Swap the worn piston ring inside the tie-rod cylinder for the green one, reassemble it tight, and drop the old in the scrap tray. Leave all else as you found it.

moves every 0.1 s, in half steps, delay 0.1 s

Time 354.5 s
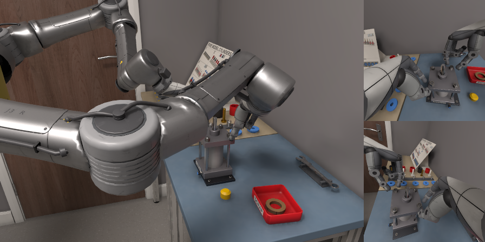C524 R533586419468593518536494593010t516532634i517570635m507546579r489543571e475543329 L507586436526591467422500437008t516467634i517433635m507453580r489457571e436507510

R498498490498534506500t500502500i500498500r500501500
R498498492498536506500t500505499i501495499m500500499r500501498
R498500492500536504500t499500500i500499500m500500501r501500500
R496500494500534504500t500498500i500501500r500500501
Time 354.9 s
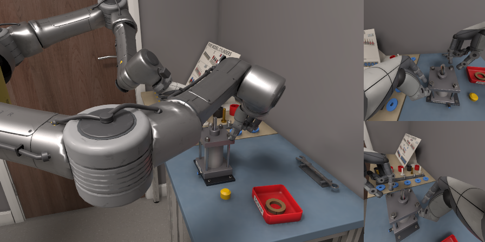C524 R534586417469592525558497582005t516535634i517566635m507547580r489544571e473542321 L507586436526591467422500437008t516467634i517433635m507453580r489457571e436507510

R496498494500532506500
R496496496500526504500
R496498498500518502500
R496498500
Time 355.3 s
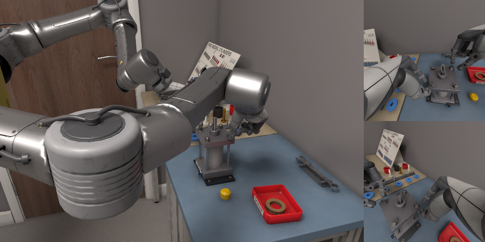C524 R534586416473591532575499566007t516534634i517567635m507547580r489544571e471540315 L507586436526591467422500437008t516467634i517433635m507453580r489457571e436507510

R498498500500502500500
hold
hold
hold
R505500512 L486500491
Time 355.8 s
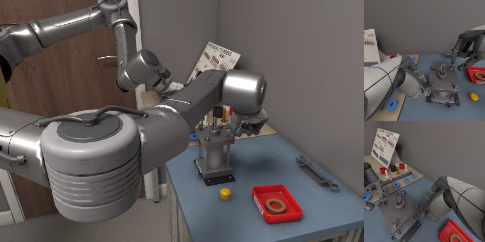C524 R534586416474591533578500563008t516533634i517567635m507547580r489544571e471540315 L507586436526591467422500437008t516467634i517433635m507453580r489457571e436507510

R511500523 L479500479
R500500530 L495500472
R481500529e507496516 L513500471e518504467
R472498531 L520498467e518504465
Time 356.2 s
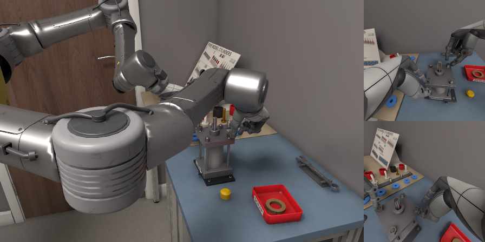C524 R536586420473591533578500563008t516533634i517567635m507547580r489544571e472541318 L505587433526591467422500437008t516467634i516432635m507453580r489457571e438508508

R464498536t501504500 L526500463e518508467
R458500508t502511499 L534500494i501509499e509510486
R455500476t502509499 L539498528i501505499e499510510
R476498465t500502500 L516498537e491506522
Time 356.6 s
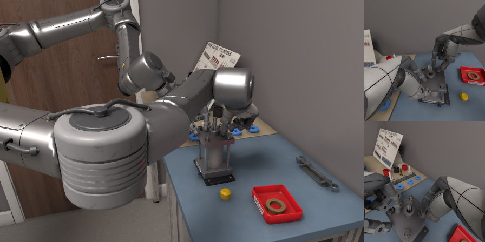C524 R529586424474591533578500563008t516533634i517567635m507547580r489544571e472540318 L512587428526591468422500437008t516467634i517433635m507453580r489457571e440508502

R506498468t500499500 L490500537t501494499i500499500e487502529
R523500471 L478502535e484500533
R530500468t500498500i499498500 L474500535t501493499
R540500492i499492499 L464500506t502491498
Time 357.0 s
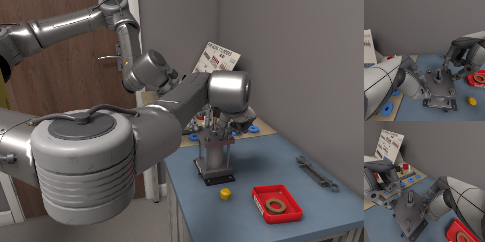C524 R528586418474591533577499564010t516535634i517575637m507547580r489544571e470539312 L512586435526591467422500437014t515473635i517434635m507453580r489457571e438508508

R539496522i500493499 L457498472
R516496535i500498499 L476498463t500500499
R488498535i500501500 L506498468t500502500e518504467
R474498533 L520498467t500502501e518502465
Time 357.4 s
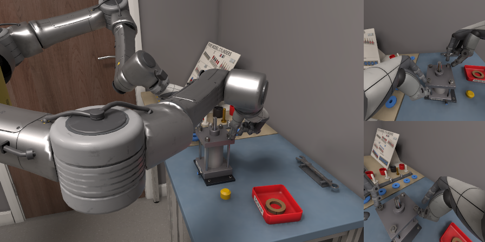C524 R535586419473591533578500563007t516533634i517566635m507547580r489544571e472540318 L506587433527591468422500437006t516464633i516432635m507453580r489457571e438508508

R466498536t501505499 L526500463e518506465
R460500506t502511499 L534500492i501508498e509510486
R457500476t502509499 L539498526i500505499e500512506
R476498465t501502500 L518498537e491506522
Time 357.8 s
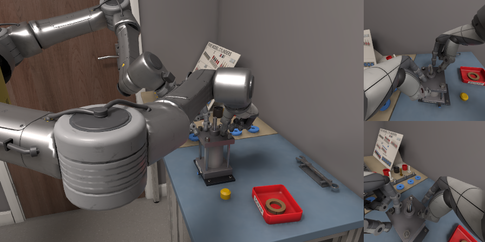C524 R529586423474591533578500563009t516533634i517568635m507547580r489544571e472540318 L511587428526591468422500437007t516467634i517433635m507453580r489457571e440508503

R506498470t500499500 L490500537i500500501e487502529
R523500471 L478502535t501494498i500499500e484502535
R530500468t500498500i499497499 L476502533t502493498e484500531
R538500492i500491498 L464500506t502490498e493500512
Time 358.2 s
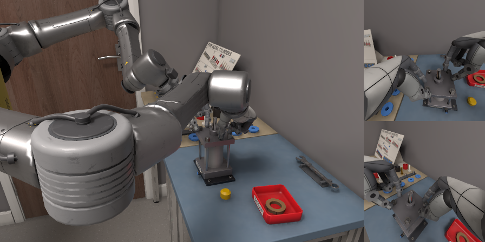C524 R528586418474591533577499563010t516535634i517575637m507547580r489544571e470539312 L511586435526591467422500437014t515473635i517433636m507453580r489457571e438508508

R539496524i500493498 L455496472e504498492
R516496537i500498500 L476496465t500500501e513500475
R486498535i500501500 L506500470500500500500e518506467
R474496533 L522498467t500503500e518506467
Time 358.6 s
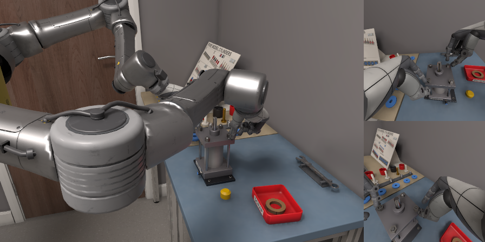C524 R535586419473591533578500563007t516533634i517566635m507547580r489544571e472540318 L505587433527591468422500437005t516464634i516432635m507453580r489457571e438508508

R466498536 L526498463t500501500
R460500508t502511499 L534500492t500501500i501509499
R455500476t501509499 L539498528
R476498465t500502500 L516498539
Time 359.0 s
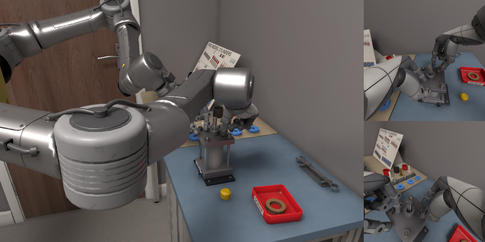C524 R529586424474591533578500563009t516532634i517567635m507547580r489544571e472540318 L512587428526591468422500437007t516466634i517433635m507453580r489457571e440509503

R506498470 L490500537t501494499i500499500e487500527
R523500471 L478502535e485496527
R530500468t500499500i499499500 L474502533t501493499
R542500490t500499500i498493499 L464500506t502491498
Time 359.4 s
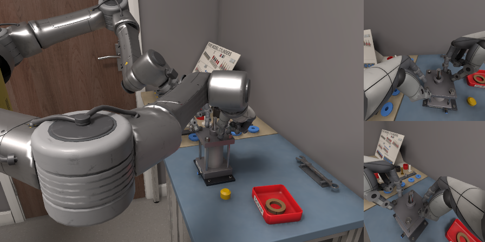C524 R528586418474591533577499564010t516534634i518574637m507547580r489544571e470539312 L511586435527591467422500437014t515473635i517433635m507453580r489457571e438508508

R541498522i499493499 L456498470
R516496535i500498500 L478496465t500500499
R486496535e511496527 L506498470t500502500
R474498533i500501500 L520498467t500502501
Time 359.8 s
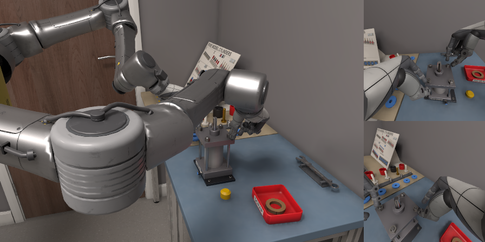C524 R535586419473591533578500563007t516534634i517567635m507547580r489544571e472540318 L506587433527591467422500437006t516464633i516432635m507453580r489457571e438508508

R466498536 L526500463
R460500508t502510498 L534500492i501509499e509506482
R455500478t502508498 L539498528i500505499e498504504
R476498465t501502499 L516498539e491504520
